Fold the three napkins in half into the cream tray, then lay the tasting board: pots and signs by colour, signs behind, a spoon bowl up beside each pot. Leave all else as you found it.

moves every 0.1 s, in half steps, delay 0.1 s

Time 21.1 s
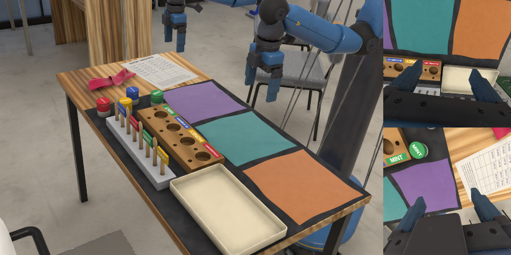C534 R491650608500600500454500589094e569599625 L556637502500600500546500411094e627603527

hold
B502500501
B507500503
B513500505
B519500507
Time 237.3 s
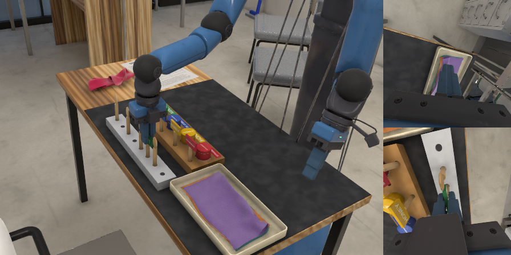C534 R477677493500600500415500447009e525611556 L577655433470591473432459439000e623633517

hold
hold
hold
R500500500500500500497
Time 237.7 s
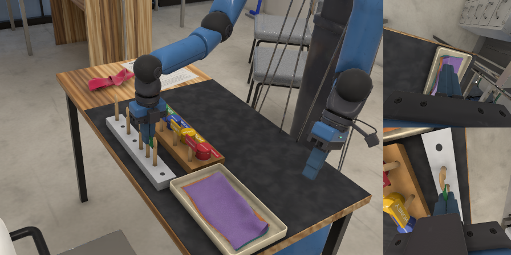C534 R477677493500600500415500447005e525611557 L577655433470591473432459439000e623633517

hold
hold
R500500500500500500505
hold
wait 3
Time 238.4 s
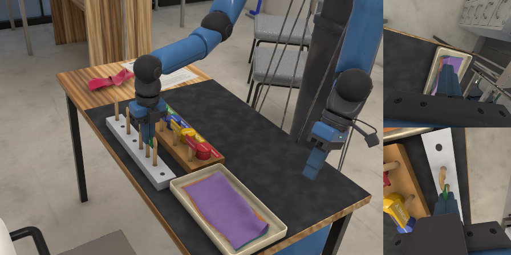C534 R477677493500600500415500447005e525611556 L577655433470591473432459439000e623633517

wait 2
R500498500
R500494500
R500490500
R500488500
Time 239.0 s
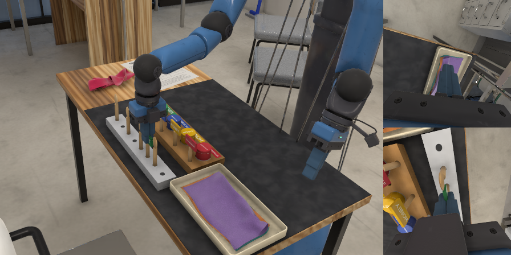C534 R477677493500600500415500447005e525611556 L577655433470591473432459439000e623633517

R500484500
R501482502500498500500
R501482502
R500482500
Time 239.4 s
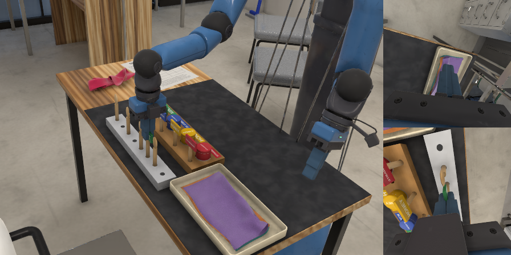C534 R477673493500600500416500447005e526611557 L577655433470591473432459439000e623633517

R502480499
R504482502
R512486508
R521490517
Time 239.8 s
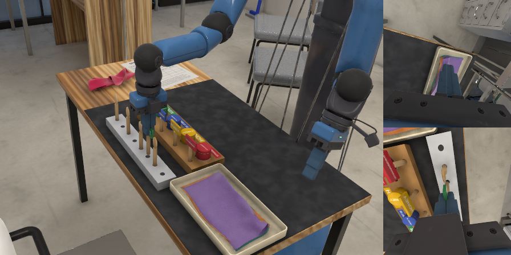C534 R478669493500600500416499446005e526611557 L577655433470591473432459439000e623633517

R528494526
R532498533
R524500537
R509500537
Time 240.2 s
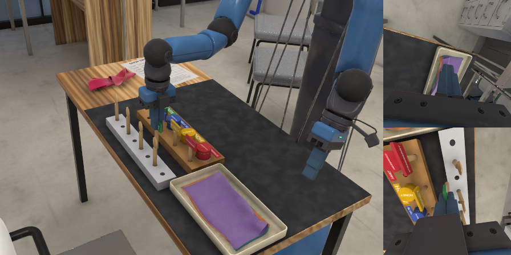C534 R484668499499600499416499446005e531617563 L577655433470591473432459439000e623633517

R491500540
R479500545
R473500552
R469500563
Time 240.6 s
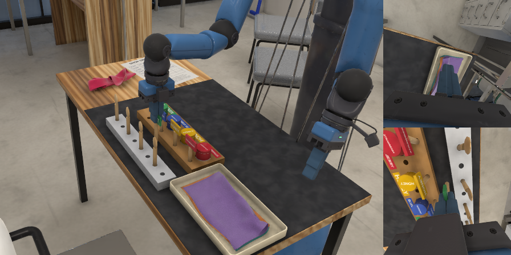C534 R481668509500600499416500446005e533621569 L577655433470591473432459439000e623633517

R465500569
R465500571
R465500571
R467500567
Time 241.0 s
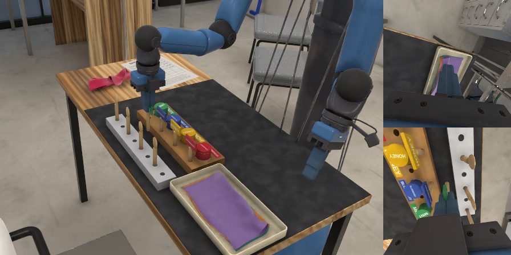C534 R474668524500600499416500446005e532624576 L577655433470591473432459439000e623633517

R469500561
R473500552
R484498544
R494500538
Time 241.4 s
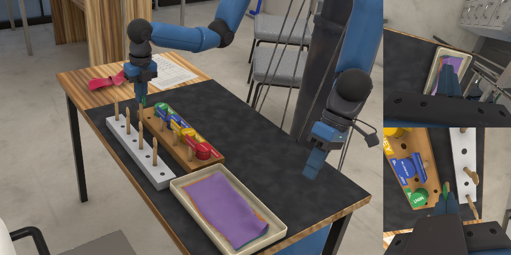C534 R467668537500600499416500446005e531625582 L577655433470591473432459439000e623633517

R511500537
R527500537
R526500530
R521502519
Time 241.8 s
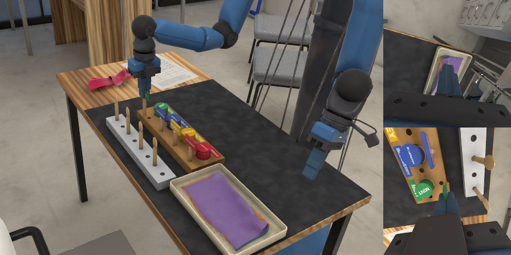C534 R471668545500600499416499446005e535628587 L577655433470591473432459439000e623633517

R513504510
R508506504
R503506500
R503504500
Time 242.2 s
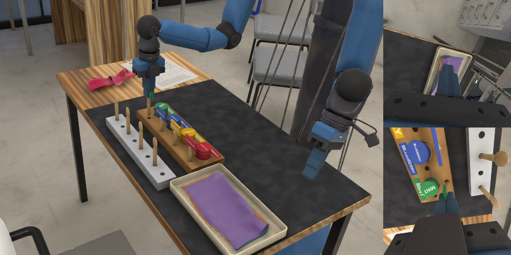C534 R473669547500600500416500446005e539629589 L577655433470591473432459439000e623633517

hold
R500500500
hold
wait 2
R500500500
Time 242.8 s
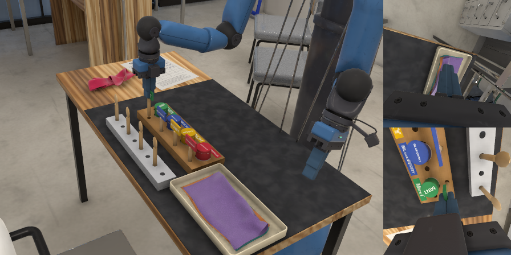C534 R473670547500600500416500446005e539629590 L577655433470591473432459439000e623633517

R498502501
R498506501
R500508500
R501508502
R500506500
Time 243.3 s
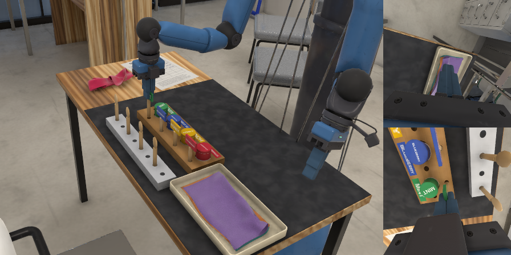C534 R473671547500600500416500446005e539629590 L577655433470591473432459439000e623633517

R500506500
R502508499
R501508502
R501508502
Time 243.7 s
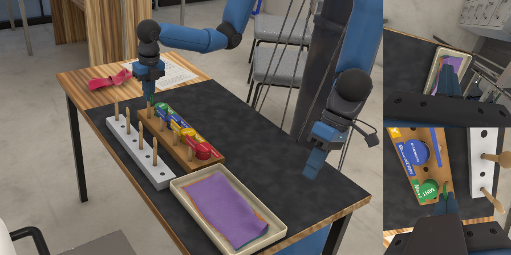C534 R473673547500600500416500446005e539629590 L577655433470591473432459439000e623633517

R500508500
R500508500
R500506500
R500506500
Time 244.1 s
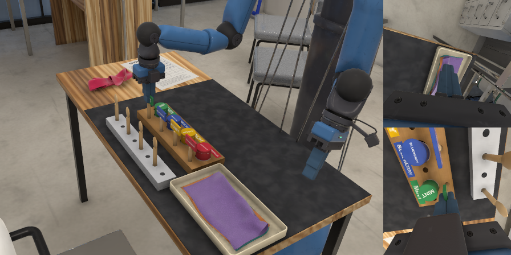C534 R473675547500600500416500446005e539629590 L577655433470591473432459439000e623633517

R500508500
R500508500
R501508502
R501506502
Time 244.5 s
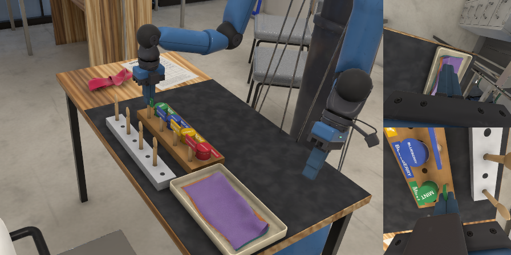C534 R473676547500600500416500446005e540629590 L577655433470591473432459439000e623633517

R500504500
hold
hold
R500500500500500500519
hold
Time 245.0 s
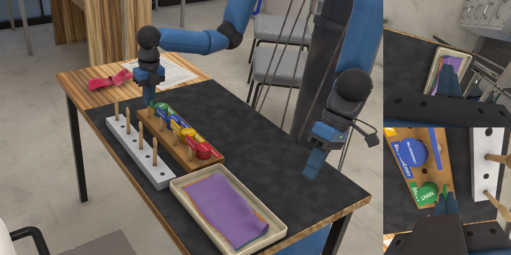C534 R473677547500600500416500446005e540629590 L578655433470591473432459439000e623633517

hold
hold
hold
R500500500
